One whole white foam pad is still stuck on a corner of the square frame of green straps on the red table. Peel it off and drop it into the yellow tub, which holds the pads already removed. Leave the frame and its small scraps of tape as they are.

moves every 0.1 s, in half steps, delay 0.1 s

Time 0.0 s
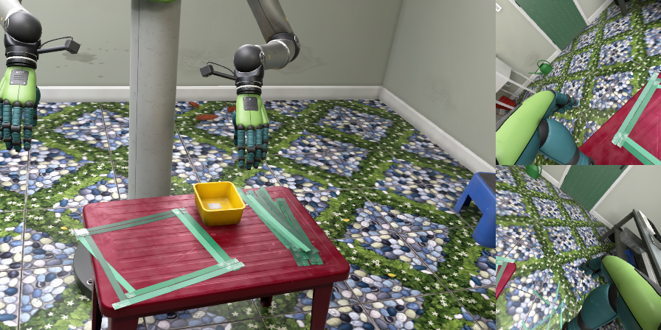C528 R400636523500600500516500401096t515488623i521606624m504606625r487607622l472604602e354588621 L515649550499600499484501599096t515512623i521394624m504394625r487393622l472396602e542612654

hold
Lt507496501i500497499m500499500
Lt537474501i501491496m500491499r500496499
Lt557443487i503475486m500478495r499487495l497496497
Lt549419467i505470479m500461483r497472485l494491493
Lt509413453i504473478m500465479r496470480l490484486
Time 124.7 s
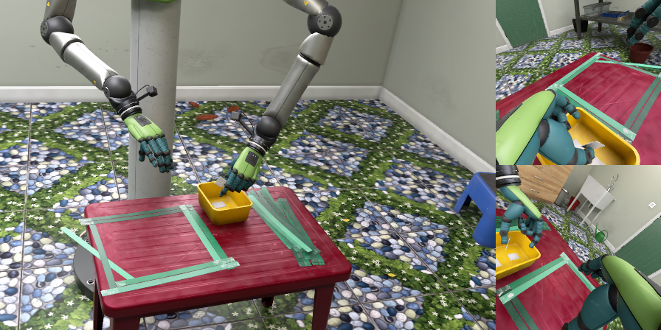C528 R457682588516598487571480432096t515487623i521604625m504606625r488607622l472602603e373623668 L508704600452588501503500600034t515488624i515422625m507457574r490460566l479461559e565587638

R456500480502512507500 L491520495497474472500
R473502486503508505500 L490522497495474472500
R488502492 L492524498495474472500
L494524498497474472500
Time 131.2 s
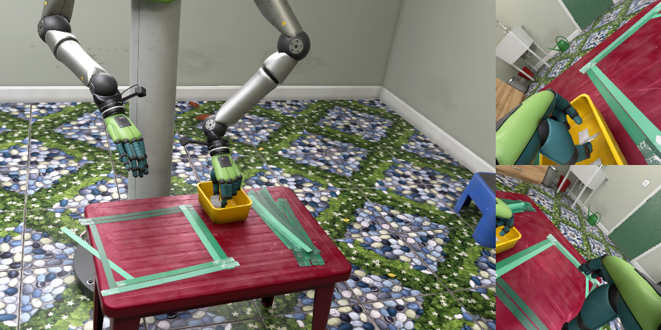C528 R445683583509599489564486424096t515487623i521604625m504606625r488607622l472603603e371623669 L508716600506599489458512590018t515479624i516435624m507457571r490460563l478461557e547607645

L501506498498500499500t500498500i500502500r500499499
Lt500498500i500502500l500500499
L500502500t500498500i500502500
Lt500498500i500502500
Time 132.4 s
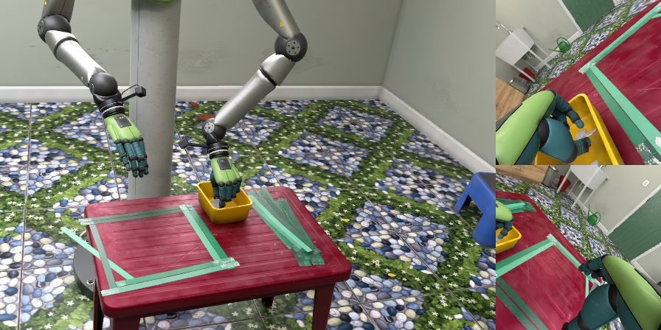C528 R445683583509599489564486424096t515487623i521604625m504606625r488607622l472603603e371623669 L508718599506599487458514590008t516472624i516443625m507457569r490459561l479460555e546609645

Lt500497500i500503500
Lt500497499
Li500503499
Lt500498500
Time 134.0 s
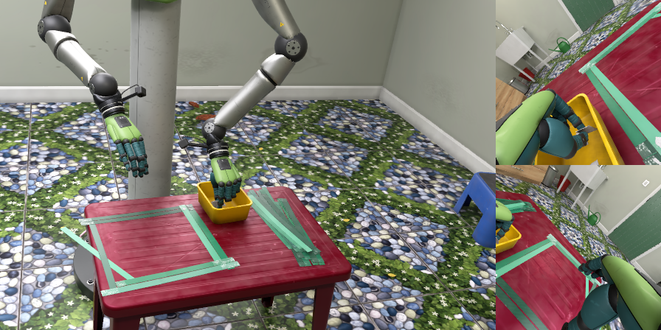C528 R445683583509599489564486424096t515487623i521604625m504606625r488607622l472603603e371623669 L508718599506599487458514590000t515464623i517450624m507457569r490459561l479460555e546609645

hold
L501506498498500499500
L499512498
L498514501
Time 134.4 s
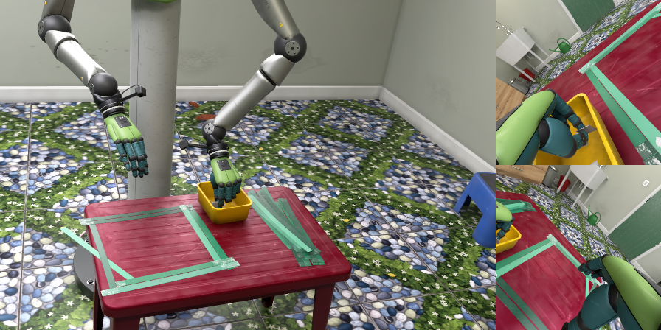C528 R445683583509599489564486424096t515487623i521604625m504606625r488607622l472603603e371623669 L508719599506599487458515590000t515464624i517450625m507457569r490459561l479460555e545609645

L496512507502500501500
L492508512508502502500
L494506513511502505500
L497506510514500508500
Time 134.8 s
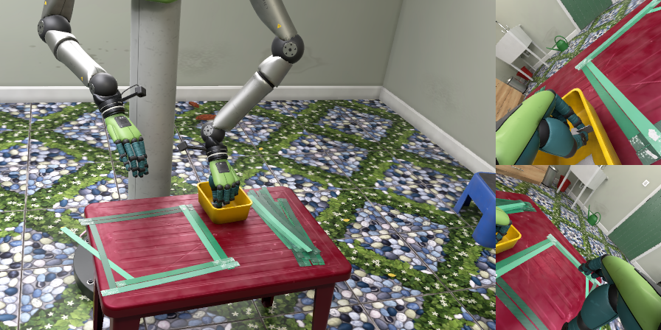C528 R445683583509599489564486424096t515487623i521604625m504606625r488607622l472603603e371623669 L507721601505599490458511590000t515464624i517450625m507457569r490459561l479460555e544610646

L496508507515500506500
L497506503513500506500
L499506502509500505500
hold
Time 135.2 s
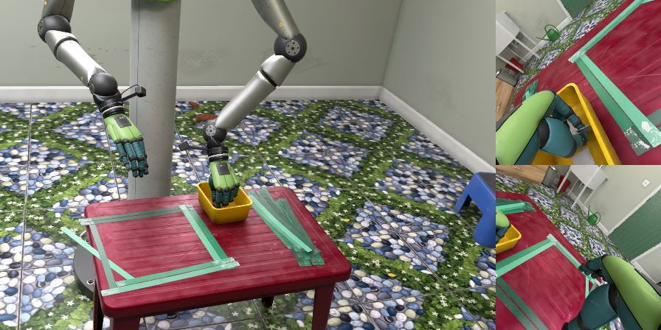C528 R445683583509599489564486424096t515487623i521604625m504606625r488607622l472603603e371623669 L506723603500600500458500591000t515464624i517450625m507457569r490459561l479460555e545609644

L500502500502500501500
hold
hold
L500502500504500501500
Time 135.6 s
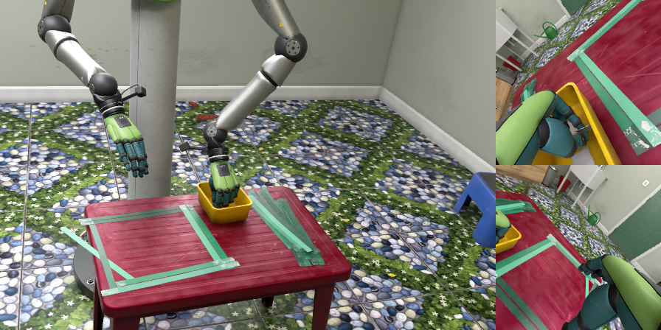C528 R445683583509599489564486424096t515487623i521604625m504606625r488607622l472603603e371623669 L506723603500600501458498591000t515464624i517450625m507457569r490459561l479460555e546608644

L502504501507500504500
L500504500
hold
hold
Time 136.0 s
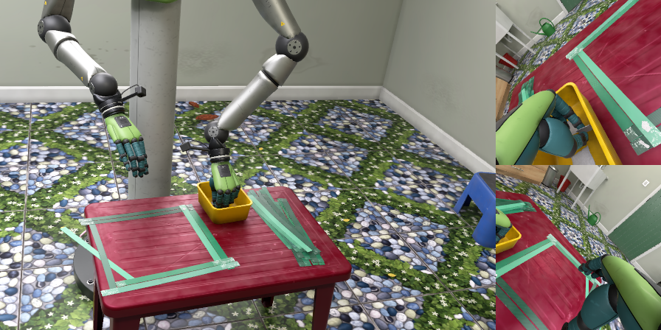C528 R445683583509599489564486424096t515487623i521604625m504606625r488607622l472603603e371623669 L506723603498600504458495591000t515464624i517451624m507457569r490459561l479460555e546608643

L499502504502500501500i500501500
L496500507504500501500t500499500
L495500509t500501500i500499500
L495500509t500502500
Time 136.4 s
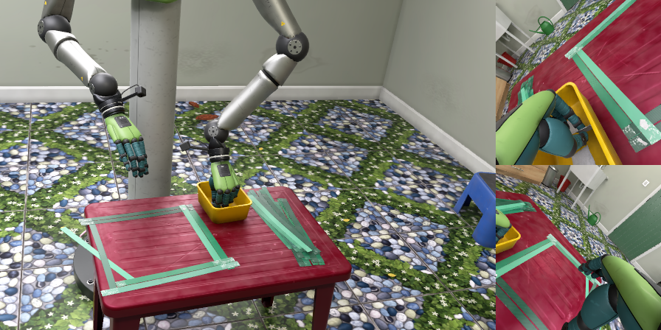C528 R445683583509599489564486424096t515487623i521604625m504606625r488607622l472603603e371623669 L505723604497600506458493591000t515464624i517450625m507457569r490459561l479460555e547608643

L496500507t500503500i500498500
L496500507t501500500i500501500
L496500507t500502500i499497500
L496500507t500503500i499496500m500500501r500500501l500500501e499500496
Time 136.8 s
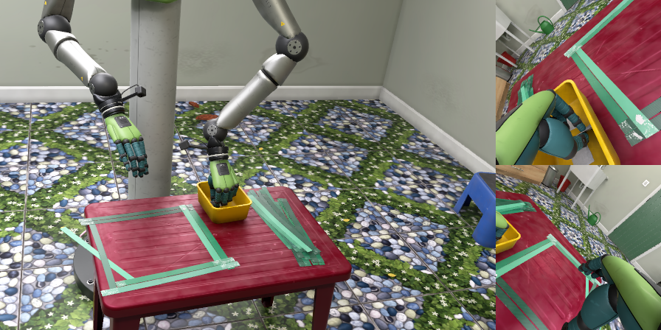C528 R445683583509599489564486424096t515487623i521604625m504606625r488607622l472603603e371623669 L504723605497600506458493591000t516466624i517449625m507457569r490459561l479460555e546608644

L496500507t500510500i499488500m500500502r500500502l500500502
L497500505t500505500i499494500m500500502
L497498505t500509500i499490500m500500502r500500502l500501502
L497498505i499494501m500500502r500500502l500501502
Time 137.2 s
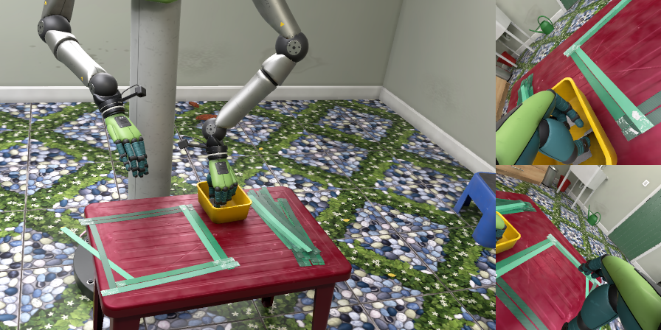C528 R445683583509599489564486424096t515487623i521604625m504606625r488607622l472603603e371623669 L503723607497600506458493591009t515473624i516441625m507457571r490459563l478460557e546608643

L496500507t499512500i499489501m500500502r500500502l501501502
L496500507t500511500m499500502r500500502
Lt500509500l500500501
L499500502i500497500m500500501r500501501l500500501
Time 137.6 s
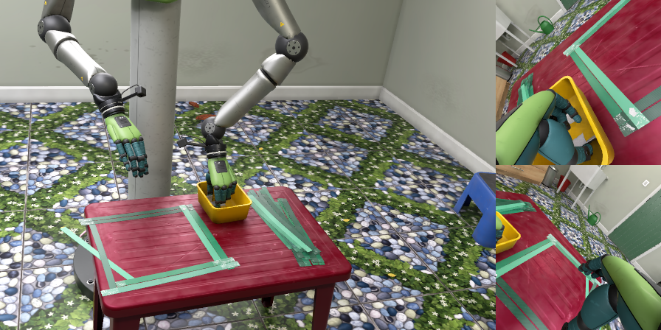C528 R445683583509599489564486424096t515487623i521604625m504606625r488607622l472603603e371623669 L503723608497600506458493591027t515485624i515430626m506457573r490459565l479461559e546608644

hold
Lt500499500
Lt500498500
Lt500496501
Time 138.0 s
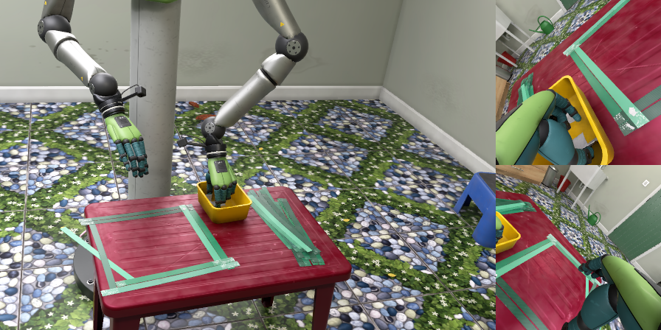C528 R445683583509599489564486424096t515487623i521604625m504606625r488607622l472603603e371623669 L503723608497600506458493591030t515487624i515428626m507457574r490460566l479461560e546608644

Lt500496501
Lt500496501
Lt500497500
Lt500497500
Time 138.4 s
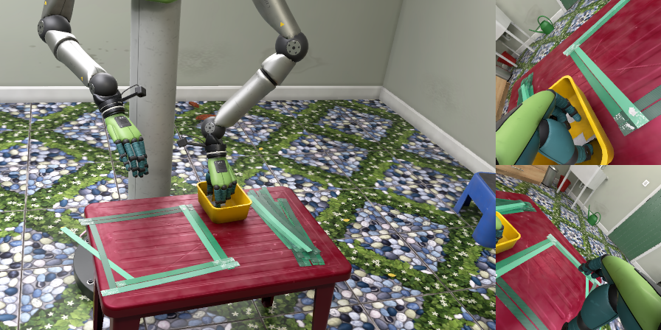C528 R445683583509599489564486424096t515487623i521604625m504606625r488607622l472603603e371623669 L503723608497600506458493591026t515483625i515428626m507457574r490460566l479461560e546608644

hold
hold
Lt500499499
hold
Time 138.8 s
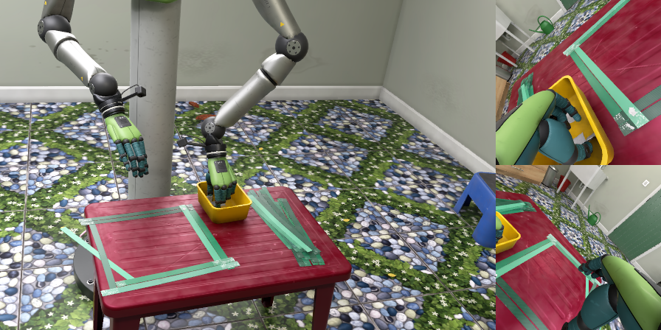C528 R445683583509599489564486424096t515487623i521604625m504606625r488607622l472603603e371623669 L503723608497600506458493591023t515481625i515428626m507457574r490460566l479461560e546608644

hold
Lt499501500
hold
hold
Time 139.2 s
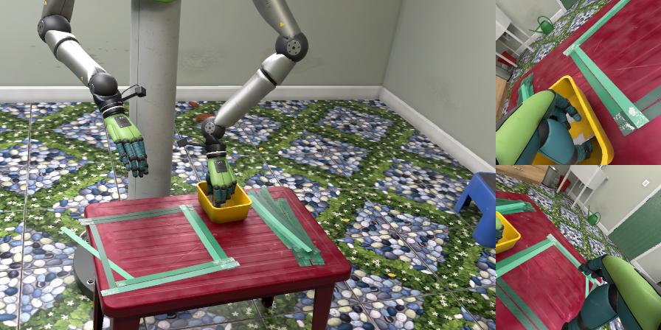C528 R445683583509599489564486424096t515487623i521604625m504606625r488607622l472603603e371623669 L503723608497600506458493591023t515480624i515428626m507457574r490460566l479461560e546608644

Lt500501500
hold
L500498500
L500490500495496497500
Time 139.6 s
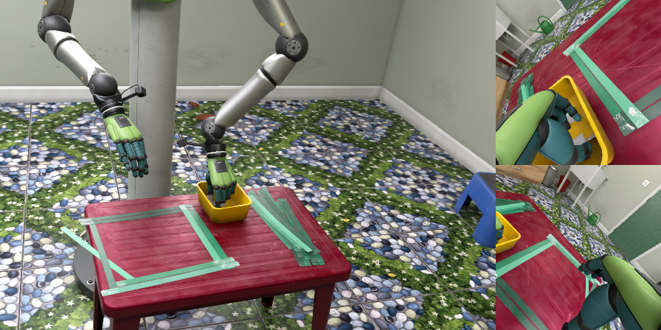C528 R445683583509599489564486424096t515487623i521604625m504606625r488607622l472603603e371623669 L503723608497600506458493591024t515481624i515428626m507457574r490460566l479461560e546608644

L503480497491492495500
L508480492488488499500
L512486485487486503500
L515492481489484503500t501501501
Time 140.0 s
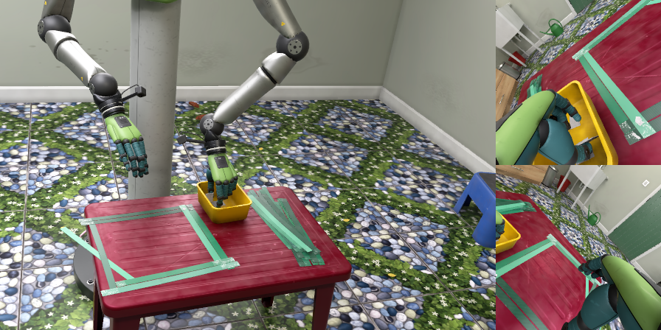C528 R445683583509599489564486424096t515487623i521604625m504606625r488607622l472603603e371623669 L504719607498600499452500588024t515481624i515428626m507457574r490460566l479461560e547608646

L516496477487484503500
L512500480487486503500
L509502482489488501500
L504504485494492500500t500499500
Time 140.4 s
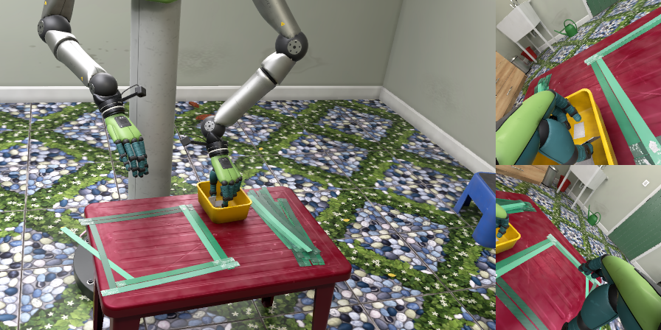C528 R445683583509599489564486424096t515487623i521604625m504606625r488607622l472603603e371623669 L507718602497599489442507581025t515482625i515428626m507457574r490460566l479461560e546608647

L499504489
L492502500500502500500
L485502508501504502500t500499499
L482502512503506503500
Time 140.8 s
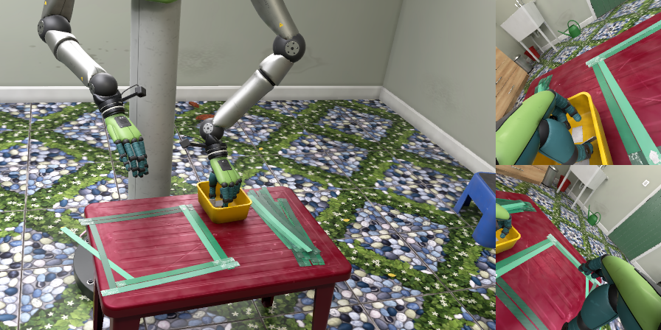C528 R445683583509599489564486424096t515487623i521604625m504606625r488607622l472603603e371623669 L506719601497599488441508580024t515482625i515428626m507457574r490460566l479461560e545609647

L482502514503508503500
L480500511503510505500t499500500
L480500511503510505500
L483502510502508507500
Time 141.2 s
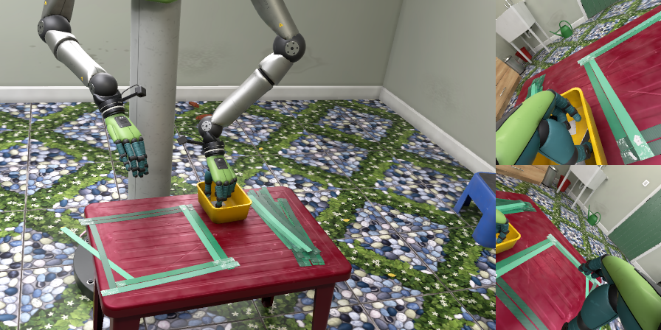C528 R445683583509599489564486424096t515487623i521604625m504606625r488607622l472603603e371623669 L502719603493599490446505584024t515481624i515428626m507457574r490460566l479461560e545609648

L485502510502508507500
L489502510503508505500
L491502510503506503500
L496500507t500501500
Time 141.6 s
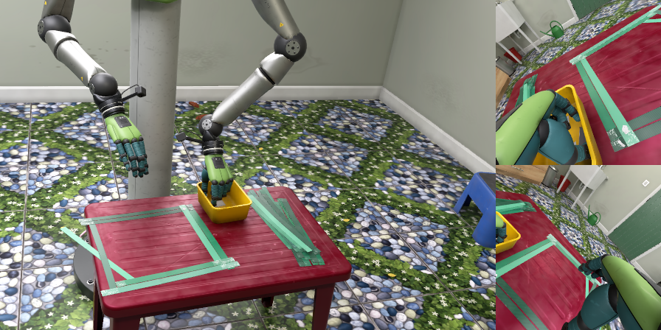C528 R445683583509599489564486424096t515487623i521604625m504606625r488607622l472603603e371623669 L498720606488599493451501587024t515481624i515428626m507457574r490460566l479461560e546609648

hold
hold
L497500505500502500500
L494500513500504500500
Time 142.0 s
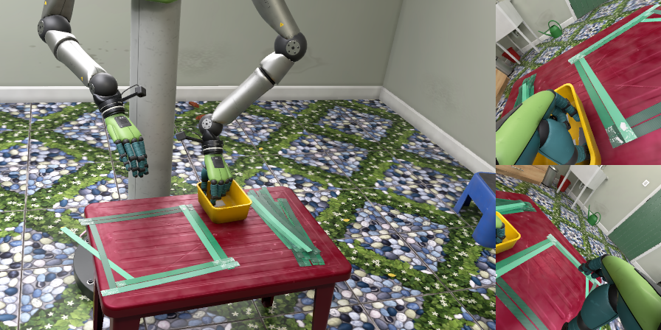C528 R445683583509599489564486424096t515487623i521604625m504606625r488607622l472603603e371623669 L498719606488599493452500588024t515482624i515428626m507457574r490460566l479461560e546609648

Lt501500500
hold
hold
hold
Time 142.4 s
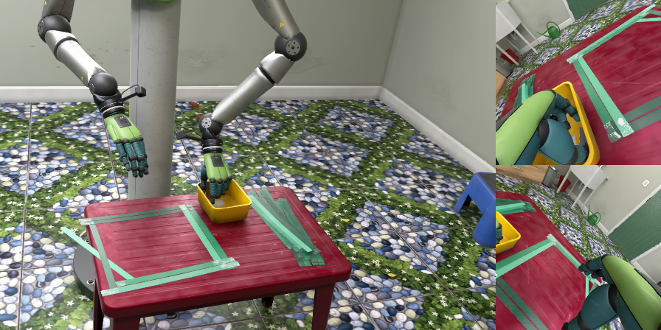C528 R445683583509599489564486424096t515487623i521604625m504606625r488607622l472603603e371623669 L497719608488599493453500588024t515482624i515428626m507457574r490460566l479461560e546609649

hold
L506496500501502498500
L517492498501504496500
L533492501502506492500
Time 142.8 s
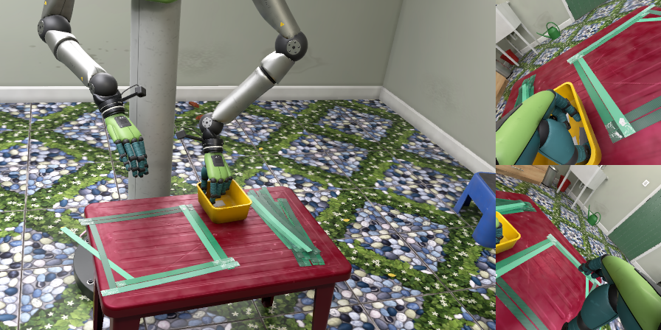C528 R445683583509599489564486424096t515487623i521604625m504606625r488607622l472603603e371623669 L498719608489599494454500589024t515482624i515428626m507457574r490460566l479461560e546609648

L545492504503508488500e522480487
L550492507502506486500
L547496509502502486500t499499501
L539500510503500490500
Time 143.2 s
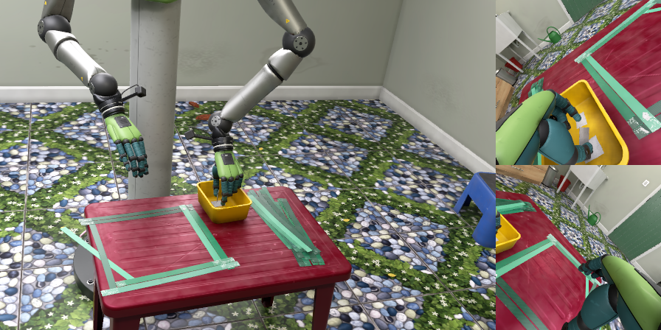C528 R445683583509599489564486424096t515487623i521604625m504606625r488607622l472603603e371623669 L508717609498600496458503591024t515482624i515428626m507457574r490460566l479461560e551605647

L525502507502498494500
L514500504
L504500501501500498500
Lt500501499
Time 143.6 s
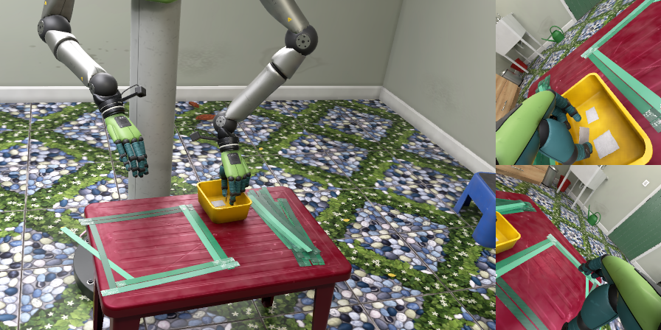C528 R445683583509599489564486424096t515487623i521604625m504606625r488607622l472603603e371623669 L513717610502600497458504590024t515481625i515428626m507457574r490460566l479461560e553603647

hold
hold
hold
L502508494
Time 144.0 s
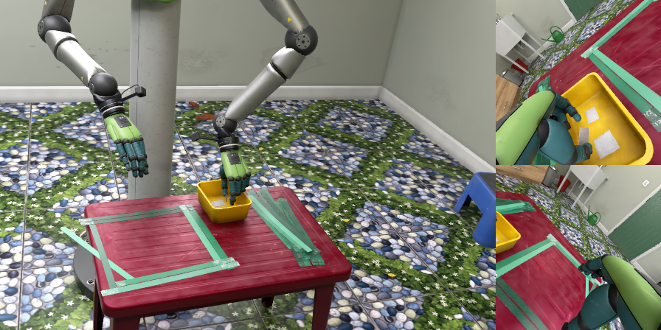C528 R445683583509599489564486424096t515487623i521604625m504606625r488607622l472603603e371623669 L513717610502600497458504591024t515482624i515428626m507457574r490460566l479461560e553603647

L503516488t501500500
L499514487
L492512490
L486510490
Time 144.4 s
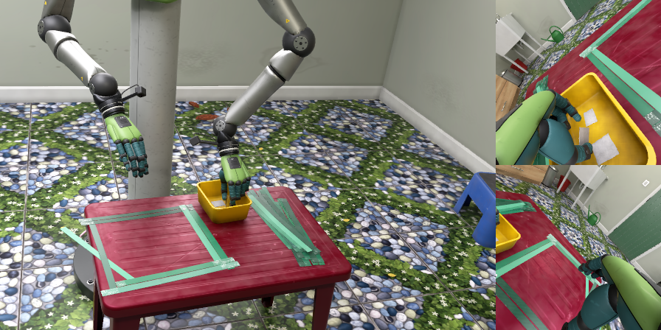C528 R445683583509599489564486424096t515487623i521604625m504606625r488607622l472603603e371623669 L513720608502600497458504591025t515482624i515428626m507457574r490460566l479461560e551605647

L483506487
L479504486
L476502487
L476502489
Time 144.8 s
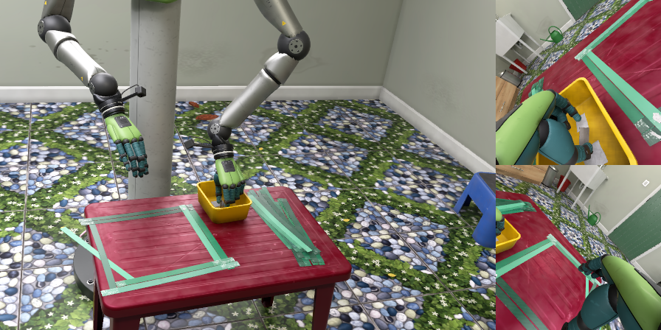C528 R445683583509599489564486424096t515487623i521604625m504606625r488607622l472603603e371623669 L509722605502600497458504591025t515482624i515428626m507457574r490460566l479461560e548607646

L476502489
L474502489
L477500492t500499500
L486500496
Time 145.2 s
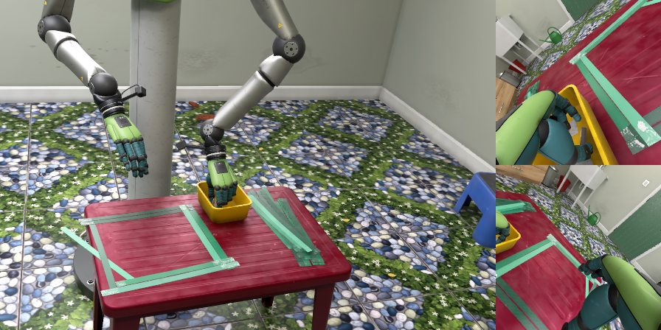C528 R445683583509599489564486424096t515487623i521604625m504606625r488607622l472603603e371623669 L504722603502600497458504591025t515482624i515428626m507457574r490460566l479461560e544609645

hold
hold
hold
L506488502494500498500t499505500i500496500
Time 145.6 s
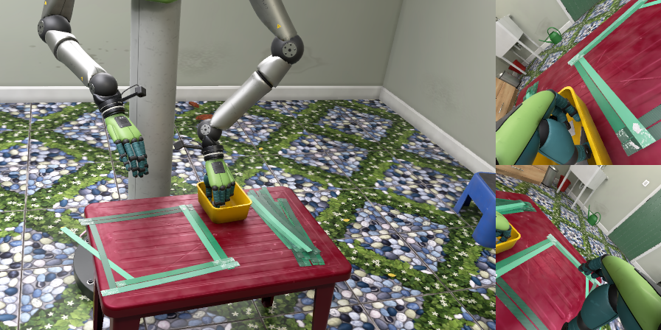C528 R445683583509599489564486424096t515487623i521604625m504606625r488607622l472603603e371623669 L503722603502600497458504591024t515481624i515428626m507457574r490460566l479461560e543610645

L509474505489500495500
L511466507485500494500t499510500i500493500
L511464507483502493500t500506500i500497500
L509466506482506491500t500510500i500493500e515490504
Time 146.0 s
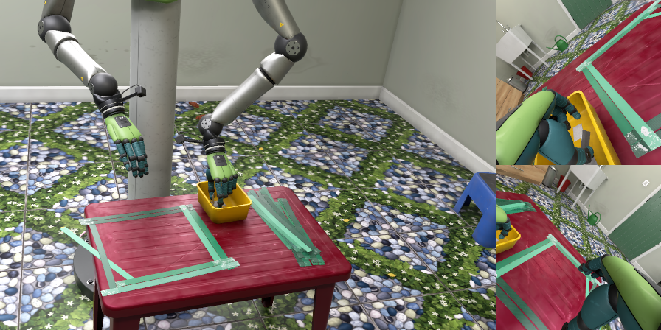C528 R445683583509599489564486424096t515487623i521604625m504606625r488607622l472603603e371623669 L505716603506599488458513590034t514488624i515422626m507457574r490460566l479461560e546609647

L506468502482510491500t500506500i500497500
L503476497485514494500t501509500i500493500
L503486497488516497500t501506499
L499490496490516497500
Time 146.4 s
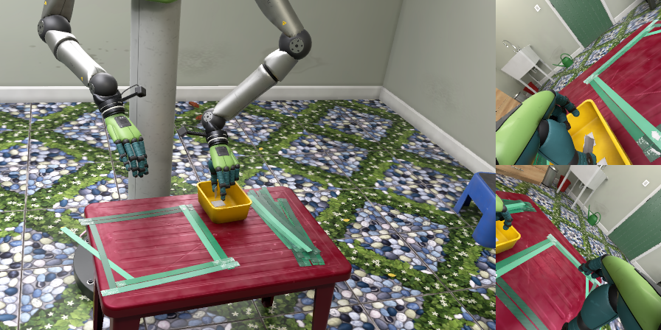C528 R445683583509599489564486424096t515487623i521604625m504606625r488607622l472603603e371623669 L506710603509597476467526591047t515498624i515416626m507457574r490460566l479461560e549607647

L499492496492516498500t500505499i500495500
L500494494492516498500
L500496492492518498500t500503500
L498496493494518498500
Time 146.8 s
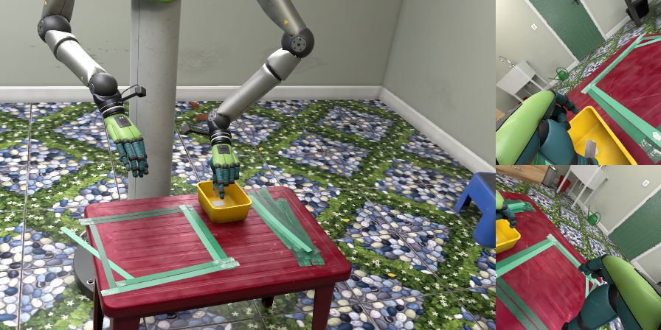C528 R445683583509599489564486424096t515487623i521604625m504606625r488607622l472603603e371623669 L506708602507595468479532592055t515503623i515410626m507457574r490460566l479461560e550605647

L496498493494518498500t501498501i500498500
L496500491494518500500t500496501
L496504493496518501500t500495501
L498506493498518499500t499496501
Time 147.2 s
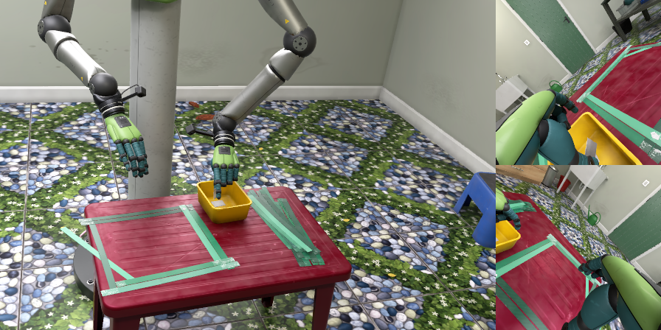C528 R445683583509599489564486424096t515487623i521604625m504606625r488607622l472603603e371623669 L505708600503593464492537593054t516501624i515408626m507457574r490460566l479461560e551604645

L496506493498520499500t499497501
L494508492500522500500t499498500
L492512492502524501500t500498500
L492514492502526501500
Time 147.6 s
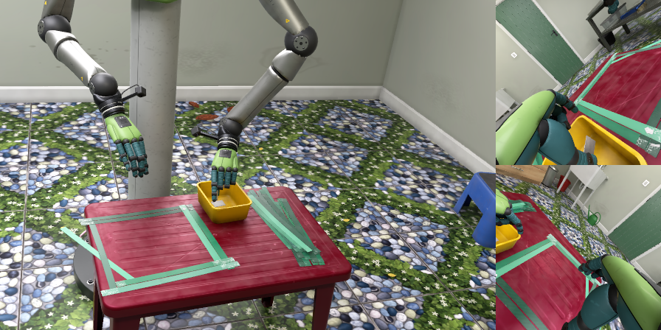C528 R445683583509599489564486424096t515487623i521604625m504606625r488607622l472603603e371623669 L503709598498593463507537593050t515497625i515408626m507457574r490460566l479461560e552603643

L493512494504522499500
L495506497502512499500t500500499
Lt500501499
L500500500
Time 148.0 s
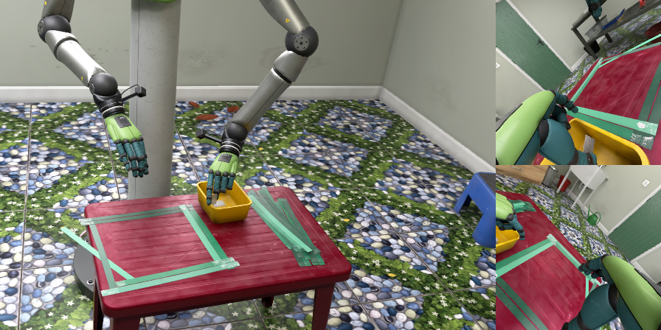C528 R445683583509599489564486424096t515487623i521604625m504606625r488607622l472603603e371623669 L502711597494593465519536591049t515496625i515408626m507457574r490460566l479461560e552602640

hold
Lt500501500
L500502500502500501500
L495508495508500500500
L488512491513502497500
